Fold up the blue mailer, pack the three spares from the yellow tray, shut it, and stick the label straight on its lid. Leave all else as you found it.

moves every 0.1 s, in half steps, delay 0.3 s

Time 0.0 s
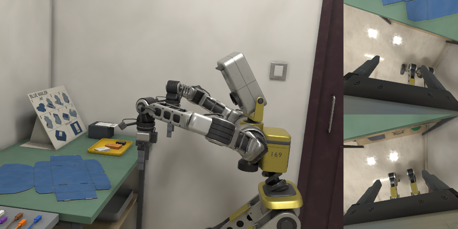C511 R506611697500600500510500599110e536572761 L481617599501600500510500600110e544574565

hold
R500496500 L500496500
R500488500e500488500 L500488500e500488500
R500478500e500476500 L500478500e500476500
R500468500e500466500 L500468500e500466500
R500458500e500460500 L500458500e500460500
R500448500e501454498 L500448500e499456502
R500450500e501456498 L500450500e499456502
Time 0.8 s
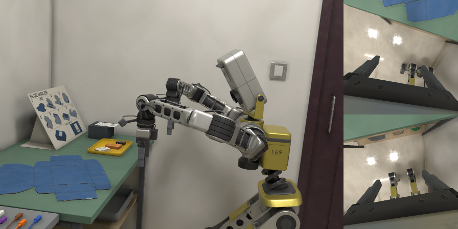C511 R506607697500600500510500599110e536569760 L481614599501600500510500600110e544571565

R500458500e500460500 L500458500e500458500
R500462500e500460500 L500462500e500460500
R500460500e500460500 L500460500e500460500
R500458500e500460500 L500458500e500460500
R500462500e500460500 L500462500e500460500
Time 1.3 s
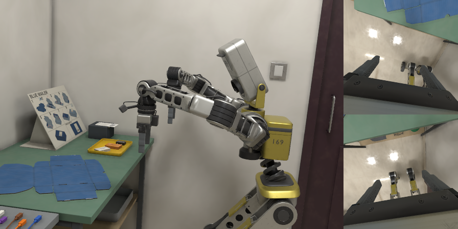C511 R506593697500600500510500599110e536555760 L481600599501600500510500600110e544557566

R500462500e500460500 L500462500e500462500
R500460500e500460500 L500460500e500460500
R500460500e500460500 L500460500e500460500
R500462500e500462500 L500462500e500460500
R500462500e500462500 L500462500e500462500
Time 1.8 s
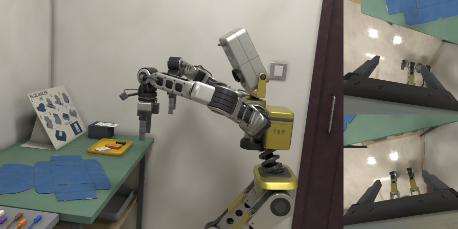C511 R506583697500600500510500599110e536546760 L481589599501600500510500599110e544548566

R500462500e500462500 L500462500e500462500
R500462500e500462500 L500464500e500462500
R500464500e500462500 L500464500e500462500
R500466500e500464500 L500464500e500464500
R500470500e499466502 L500468500e501466498
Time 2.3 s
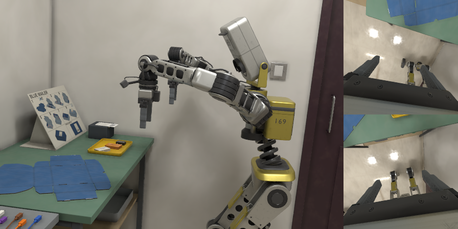C511 R506571697500600500510500599110e536533760 L481578599501600500510500600110e544535566

R500478500e498472503 L500478500e500470497
R500490500
hold
hold
L500496500
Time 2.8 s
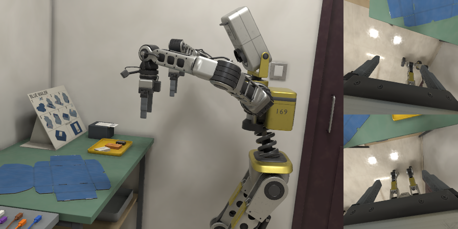C511 R506564697500600500510500599110e536525761 L481571599501600500510500599110e544527565

hold
hold
B500500505
B501500514
B501500526
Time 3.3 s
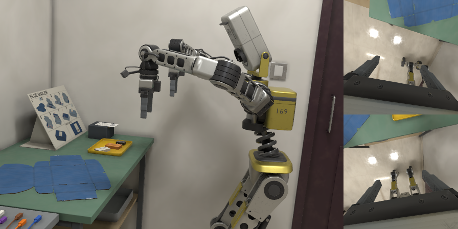C511 R506564697500600500510500599110e536525761 L481571599501600500510500600110e544527565

R500500497 B501500538
L501500498 B501500548
L502500497 B502500556
B503500563
B503500569
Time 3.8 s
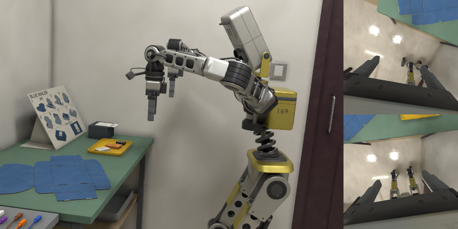C511 R504564687500600500501500600110e529525755 L489571588501600500500500600110e552527561

B502500573
R501498498 B502500575
B503501575
L500500500 B503501573
B502500569
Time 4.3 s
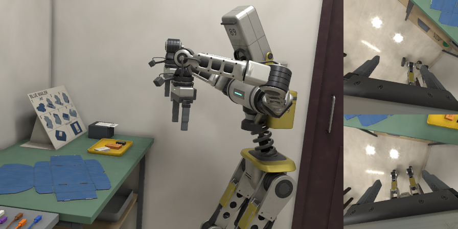C511 R503564661500600500475500597110e510525734 L514571561501600500475500597110e581527551

B502500564
B502500557
B502500548
B501500537
R499500502 L499498502 B501500526
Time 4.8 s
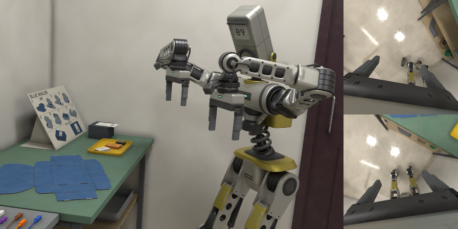C511 R509564634500600500450500587110e496525705 L546571540500600500450500586110e614527549

B500500515
R498500503 L496500502 B502500503
B510500489
B523499475
L494502498 B536499461
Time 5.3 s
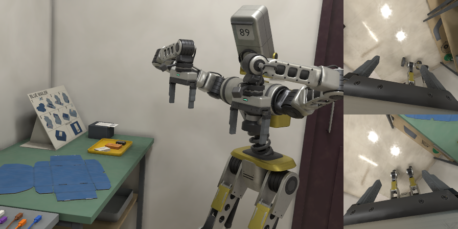C511 R513564624500600500441500581110e492525691 L560571535500600500441500580110e629527552

R494504498 B546498450
L496502499 B554497441
B559497436
B561497433
R499500502 L497500500 B559496435
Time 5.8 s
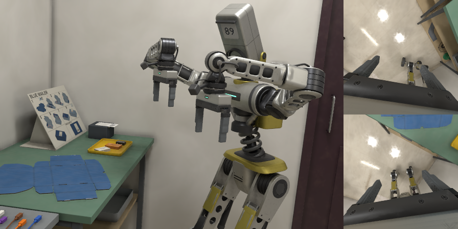C511 R489564628500600500455500589110e479525698 L520571533500600500454500589110e591527538

B555496439
B548497447
L503498500 B538498457
B527499470
R504498498 L506498499 B514500484
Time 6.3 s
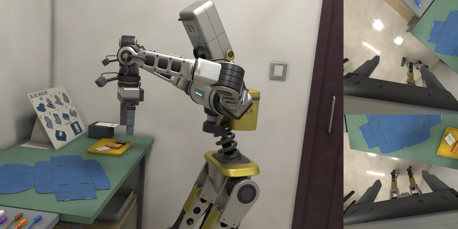C511 R453564641500600500478500597110e461525711 L460571541501600500477500597110e531527529

L507498497
hold
hold
hold
hold
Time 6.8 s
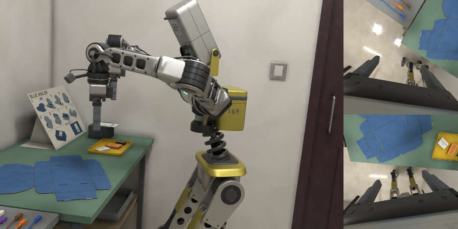C511 R445564646500600500483500599110e457525715 L447571545501600500483500599110e516527529

hold
hold
L497518532502498501460
L494536567502496501460
L491548592503494500460
L490554603504492501482e463494520
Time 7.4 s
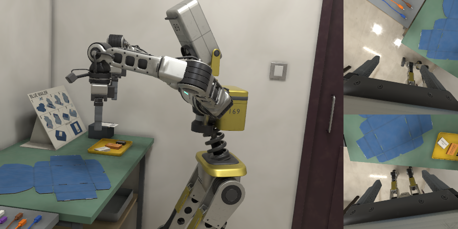C511 R445564645500600500483500599110e457525715 L448571545501600500483500599110e517527529

L489558608504492501500
L490558611504492501500
L490558611504492501500
L488558610505492503500e443500543
L488556610505492503500e440502550
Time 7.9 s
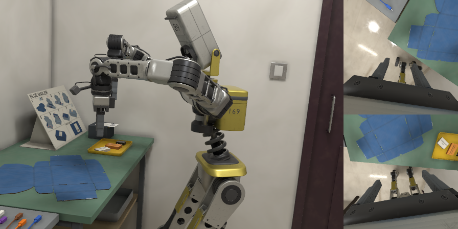C511 R445564646500600500483500599110e457525715 L445586572500600502476498597059e505527535

L490554603504492501500e442506554
L492544583504494501500
L493532559503496502500
L495516531
L497504510
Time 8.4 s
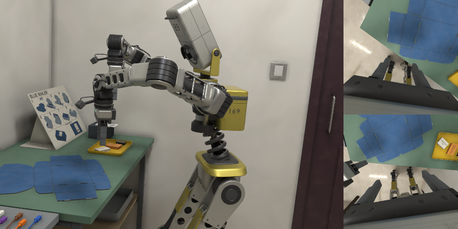C511 R445564646500600500483500599110e457525715 L442600600499600505470495595059e492528546

L499500502
hold
hold
R501500498498500499500
R506502495495500497500
R511504488493500493500
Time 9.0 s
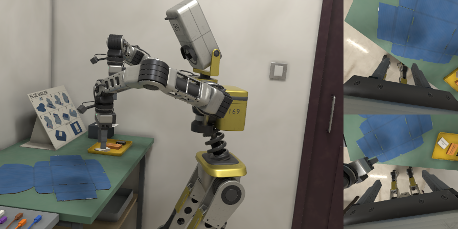C511 R445564645500600500483500599110e457525715 L441604608497600507468493594059e487529551

R518504481489500487500e498506503
R526504474483502483500e498506506
R531502470478502479500e497512510
R536498464474502474500e496516509
R542494459472504470500e496518512
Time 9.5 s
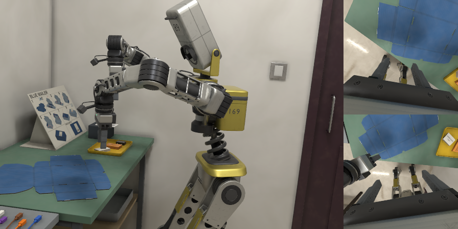C511 R449565642508599492484509598110e456527716 L441604608497600507468493594059e487529551

R545484454467508467500e496518512
R548474450463510462500e495524514
R546462449463514456500e496526517
R540450450462516451500e496528517
R532436452459520447500e498528520
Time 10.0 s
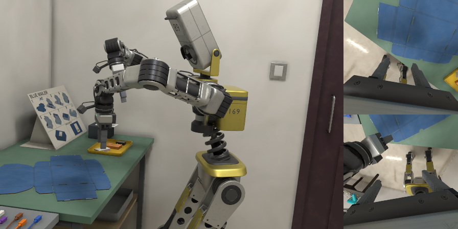C511 R459563632530590469493535594110e456531718 L441604608497600507468493594059e487529551

R521422453460524442500e498534520
R505412459461528438500e498538520
R486406465460532432500e499538522
R461404475463536427500e503536527
R436408486468540421500e505538528
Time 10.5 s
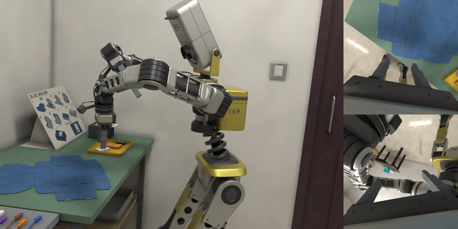C511 R469547619556550434532560573110e454538723 L441604608497600507468493594059e487529551

R412418496472542419500e506540529
R389438507476544414500e507540527
R370464518482544408500e509542526
R358494527488544403500e508536523
R356528533495542400500e511532525
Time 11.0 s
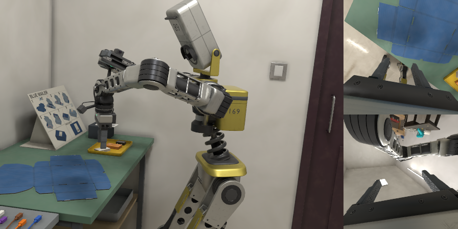C511 R452521613534482408592526529110e456550731 L441604608497600507468493594059e487529551

R364560536500540400500e510528520
R376588539503538396500e510528517
R396610539505536396500e508520513
R418628540508534395500
R440634543508536395500
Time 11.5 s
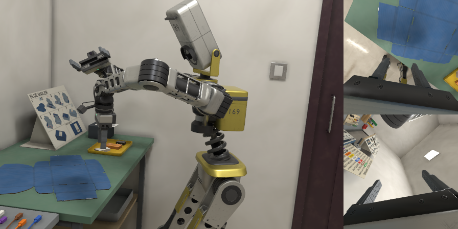C511 R414527621470475408578438491110e458558737 L441604608497600507468493594059e487529551

R465636546509538398500
R484634550509542401500e500494503
R499628556510546404500e496486495
R515616565512552408500e496484495
R530604568511558412500e496482495
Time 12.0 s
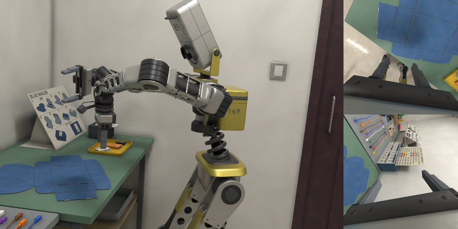C511 R397563633442531425484405473110e459559738 L441604608497600507468493594059e487529551

R536588570511562419500e496484495
R537570566508562430500e496486495
R536554560507562441500e496486495
R534540556507562449500e497488498
R531530549507560456500e497490498
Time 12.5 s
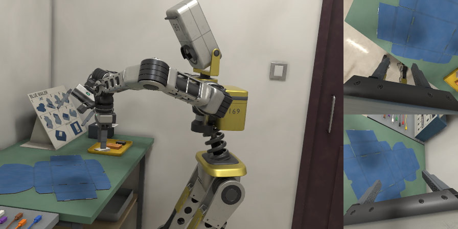C511 R402590649456578456414449494110e459556738 L441604608497600507468493594059e487529551

R524522542507558463500e500490497 Le500500500
R520518537505554469500e498488499 Le500504500
R520514531504552473500e500492500
R516510529503548478500e502492501 Le500500500
R514508525502544480500e500494500
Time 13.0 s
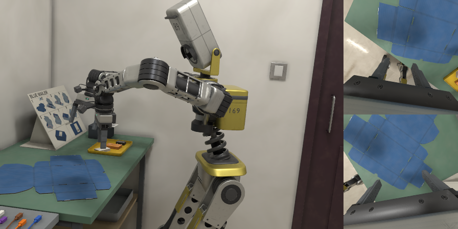C511 R411601664480596480412491546110e458553737 L441604608497600507468493594059e487529551

R511506523503542482500e500496500
R509504519505538486500e502490501
R508504516504532488500
R506502512503526490500
R506502512503522492500
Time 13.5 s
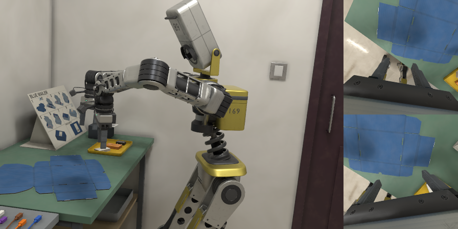C511 R415604672494599489441505581110e459551738 L441604608497600507468493594059e487529551

R505502511503518492500
R503502507502514494500
R502502504502508497500
R502500501501504498500
hold
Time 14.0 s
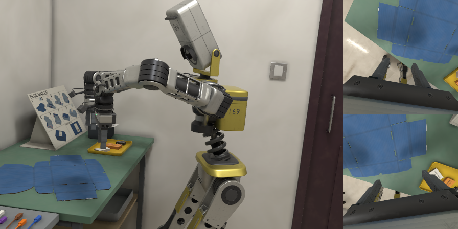C511 R417604676502600493465507593110e459551738 L441604608497600507468493594059e487529551

hold
hold
R500520500499500502460 L500520500
R500538500500500500460e502510504 L500538500
R500530500500500500464 L500530500
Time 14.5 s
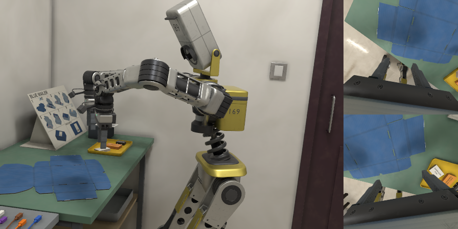C511 R418604676503600494468507594110e459551738 L441604608497600507468493594059e487529551

R500510500 L500510500
R502502501
hold
hold
R499538512 L507540493
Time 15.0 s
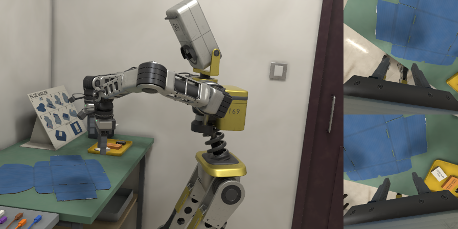C511 R418610676502600493468507594060e459552738 L441610608497600507468493594059e486532551

R498578523 L512580487500498500500e492530497
R497598525501498498500 L509598487
R496596517 L507596490
R497586510e501530496 L507586490
R500570507 L503568492500500500500
R499540504 L501540496
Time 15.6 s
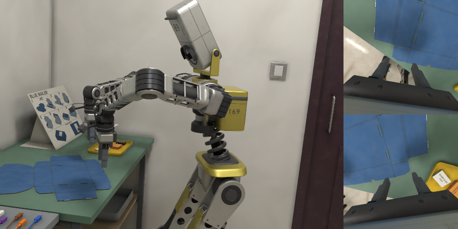C511 R417624680503600493467507594060e460559740 L443624606498600507467493594059e484538550

R499514502 L501514498
hold
L500500500
hold
R500500500
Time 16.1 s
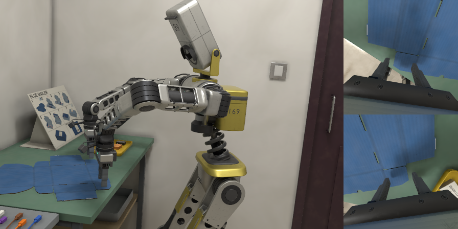C511 R417639682503600494467507594060e460565738 L444639604498600507467493594059e482546551

R500502500 L500502500
R501516498 L498516503
R501528496500502500500 L497528508
R501526491 L496526509e494530505
R504518491 L496518509e496530502
R504508488 L495508511500500500500e494516508
R505504486 L495502514e493506510
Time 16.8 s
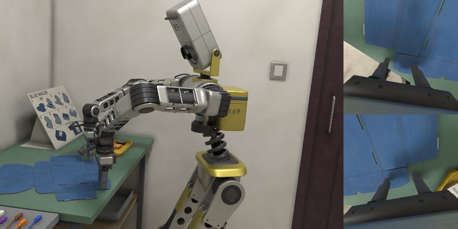C511 R417643681503600494468507594060e460566737 L443643605498600507467493594059e481548552

R504498488 L496498512e497498508
R503494492 L497492505
R503484492 L498482506
R501474491 L497474508
R504474491e500482503 L497474510
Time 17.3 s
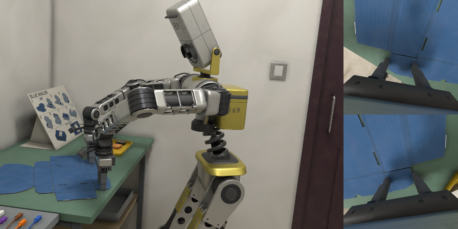C511 R418645679502600495468506595061e459568736 L443645607498600506467494594060e480552554

R504474488 L496474512
R506474485 L497472515
R506476485496500499500 L497476515
R501494498490500497500 L500494503509500504500
R496514512482500497500 L504514488517500507500
